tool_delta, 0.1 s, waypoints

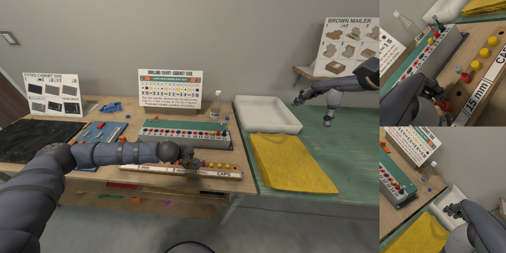R 397 244 348, 0 100 0, -18 0 98, 96, tips 15 -12 123, 21 106 124, 4 106 125, -13 107 122, -28 104 102. L -11 535 346, 0 100 0, -46 0 -89, 28, tips 15 -25 124, 21 -68 126, 4 -68 125, -13 -69 122, -27 -71 110. Base. Camera 580, 0 66 75, 100 0 0

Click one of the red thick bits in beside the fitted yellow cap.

R500500500t500500500 L500500500500500500491t500496501i500506500m500505501r500506500l500504500
